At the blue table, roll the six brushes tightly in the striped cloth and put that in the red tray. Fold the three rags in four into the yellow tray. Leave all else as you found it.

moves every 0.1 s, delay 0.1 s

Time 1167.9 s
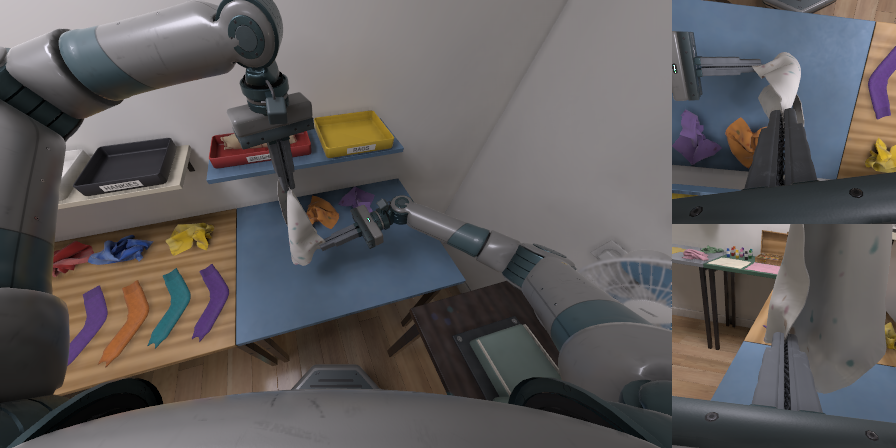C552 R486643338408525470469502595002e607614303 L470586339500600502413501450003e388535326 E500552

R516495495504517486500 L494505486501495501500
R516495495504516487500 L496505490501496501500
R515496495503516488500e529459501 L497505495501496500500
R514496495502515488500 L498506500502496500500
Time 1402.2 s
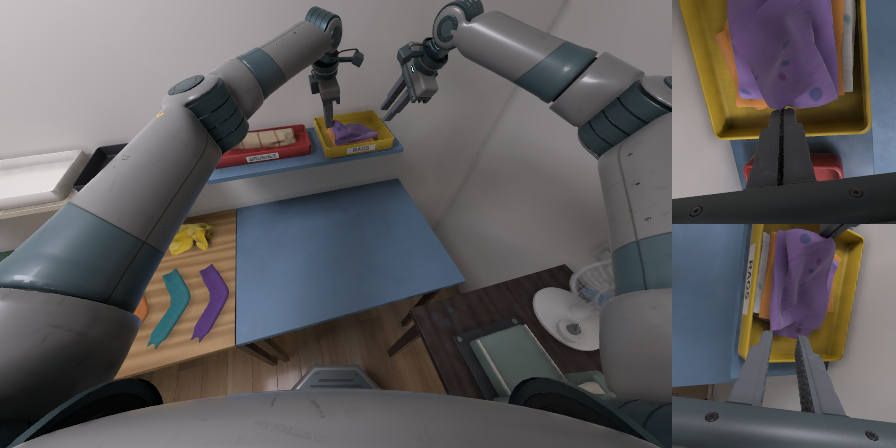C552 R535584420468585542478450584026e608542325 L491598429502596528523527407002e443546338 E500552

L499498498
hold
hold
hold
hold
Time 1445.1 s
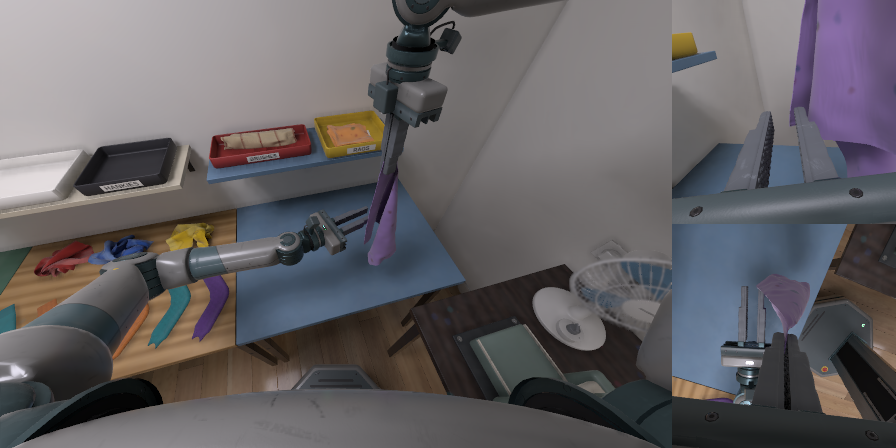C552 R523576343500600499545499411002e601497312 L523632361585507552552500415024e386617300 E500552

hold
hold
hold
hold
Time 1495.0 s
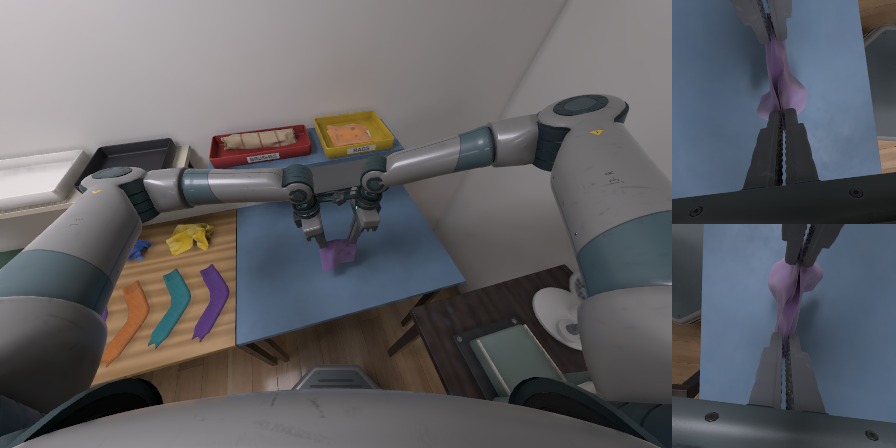C552 R509653351483598497480500598005e595550332 L486653346517599504520500402004e393579326 E500552

R505463512506499502500e511476494 L504462511506500504500
R505458513507499502500 L504458513507499504500
R505455515508500502500 L505455515507499505500
R506453516508499502500 L505453515507499505500
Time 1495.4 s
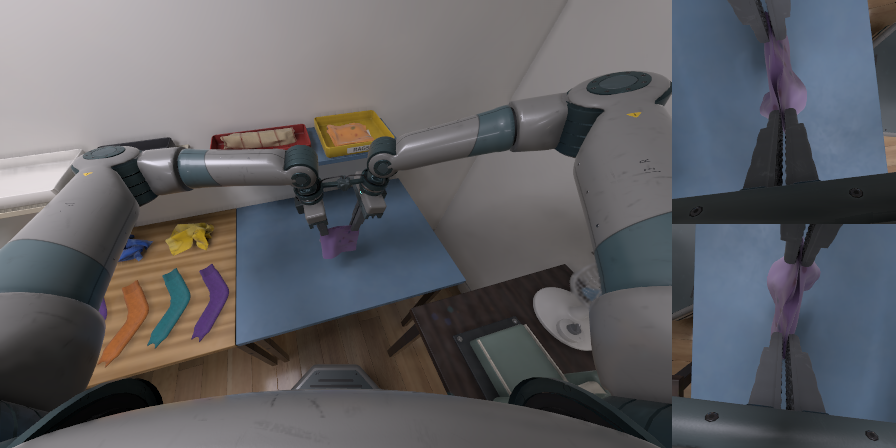C552 R511640356480598503479492598005e599541330 L488640351513599511520508402004e395569329 E500552

R506452517508499502500 L505452516507499505500
R507453516508499502500e511475490 L506453516508499504500
R507454516507500502500e510476490 L506454516508499504500
R507456516507500502500e509478490 L507456515507499504500
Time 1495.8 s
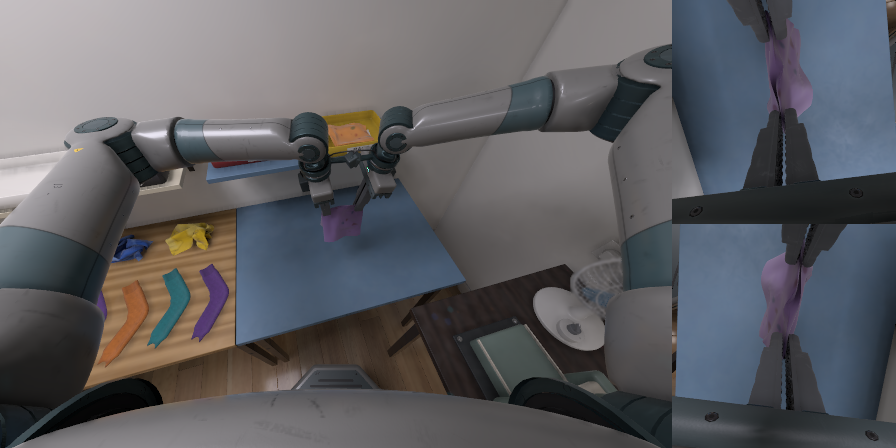C552 R513623362477597513478482596005e604532326 L490623357507598520521518404004e401558333 E500552

R507457515507500501500 L507457514507499503500
R508457515507499501500 L508457514506499503500
R508457515507499501500 L508456514507499503500
R509457515507499501500 L508457514507499503500
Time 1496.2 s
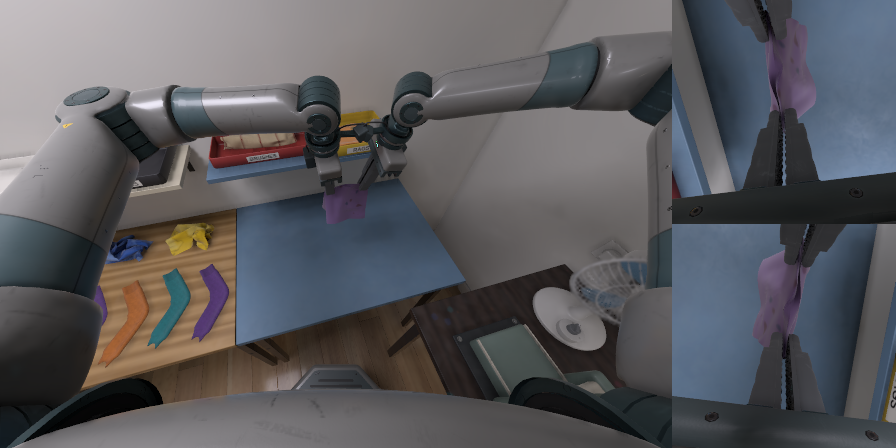C552 R515608368475594521479473594005e608524322 L493608363503596528521527406004e406547335 E500552

R509457515507500501500e509484489 L509457514507499503500
R510458516506500501500e508484489 L509458515506499503500
R510460517506500501500e507486490 L510459516506499503500
R509462518506500502500e506490492 L509462518506499502500
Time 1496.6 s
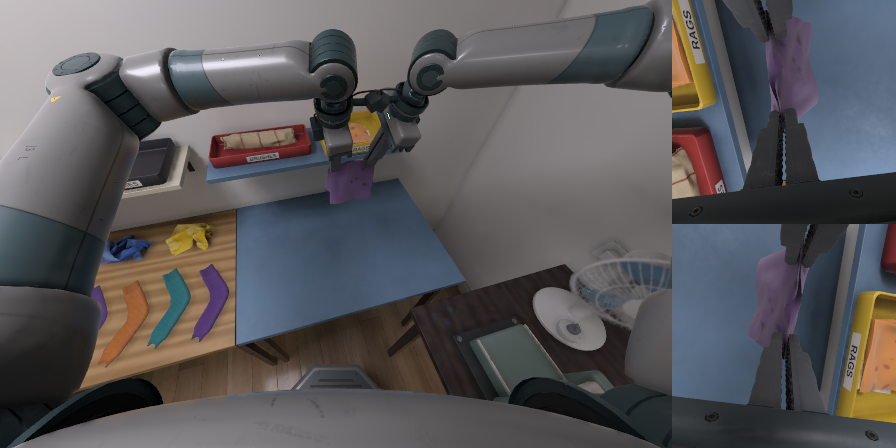C552 R519593374473592529478465591005e612518317 L496592368500594535521535409004e412537335 E500552

R508464520507500501500e504492494 L508464520507499502500
R507465523507499501500e501493496 L507466523507499502500
R506466527506499501500e499494498 L506466526507499502500
R505466532506499502500 L506466531507499501500
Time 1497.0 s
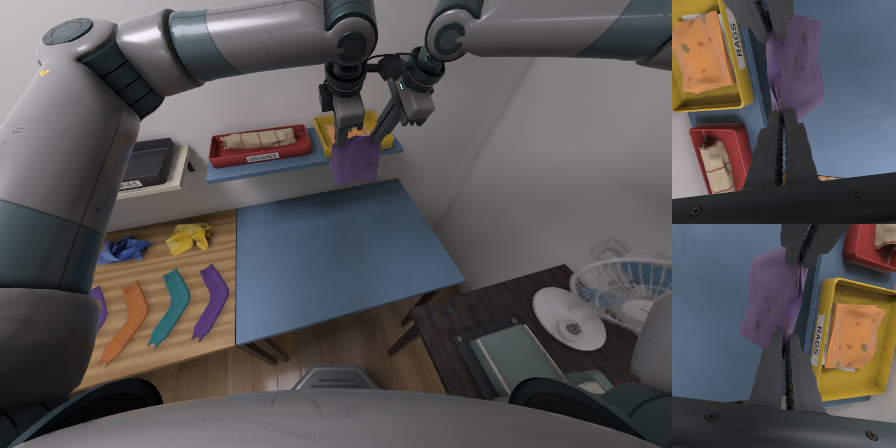C552 R522579381472589536479458588005e614514314 L499579376497591542521542412004e418529335 E500552

R505466536506500502500 L505466535507500501500
R504469539506500501500 L505468538507500501500e517484498
R503472540506500501500 L503471540506500501500
R501478540506500501500 L502478540506499501500
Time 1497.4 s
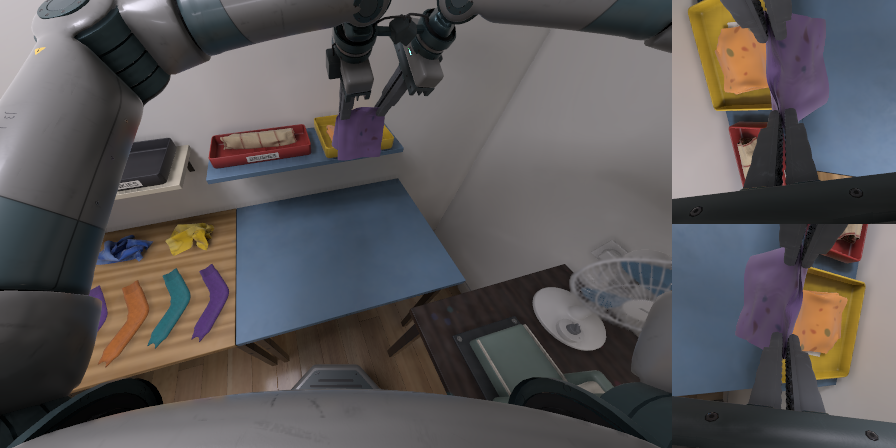C552 R525568394469586541479451585005e612513314 L502568388495587549520549415004e424522334 E500552

R500484539505500501500e483504512 L500484539505500501500
R498492538505500501500e480505514 L499492538505500501500
R497497538504500501500 L497497538505500501500
R496501539504500500500 L496502539
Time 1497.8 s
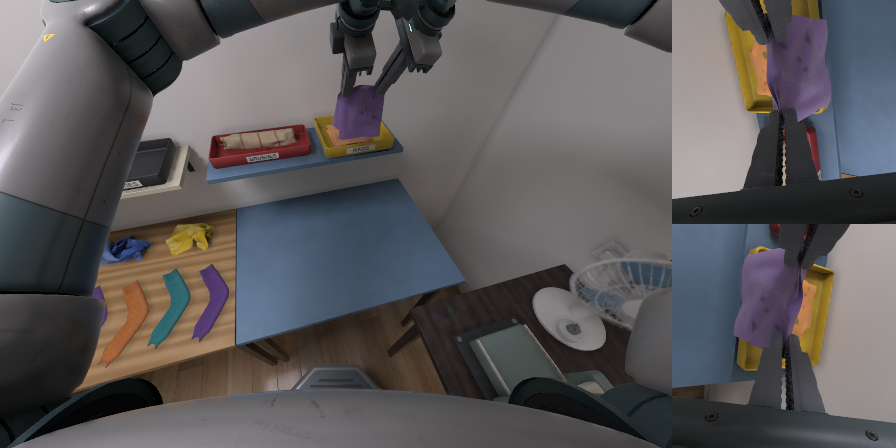C552 R525562409468583546479446582005e607513318 L503561403493584553520553418004e430520334 E500552

R495502539504500500500 L495504540504500501500
R495504539504500500500 L494505540
R495504538 L495505539504500500500
R495505535503501501500e470513517 L495505536
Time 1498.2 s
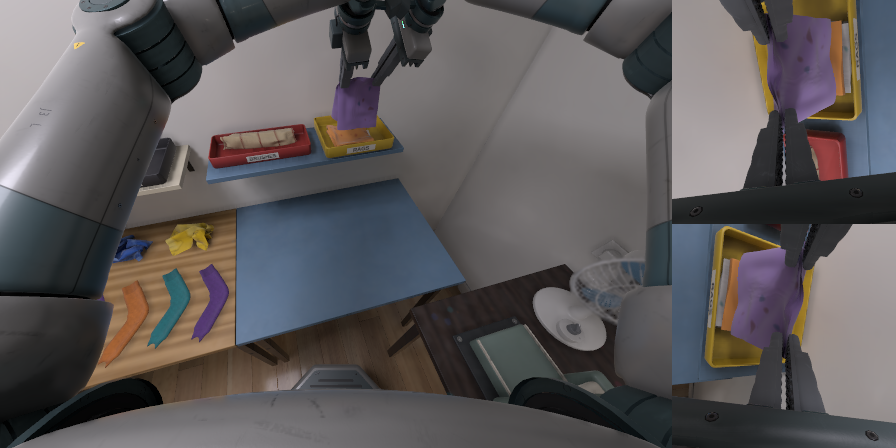C552 R524563424467581549479443580005e598518324 L502562418492582556520557420004e436522335 E500552

R494505531503501501500 L495505532503500500500
R495503526 L495504526503500501500
R497502520502500500500 L496503520
R498501511 L498501511
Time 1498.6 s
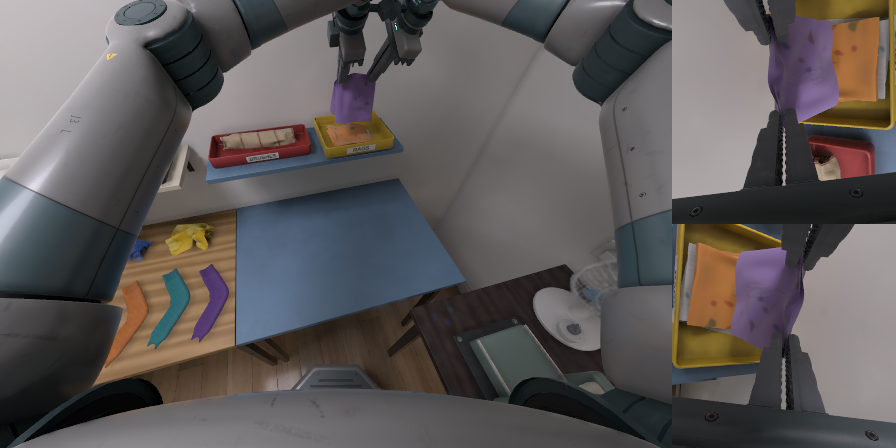C552 R523565436467579551480441578005e589521329 L500564430492581558520559421004e442525335 E500552

hold
hold
hold
R499498498
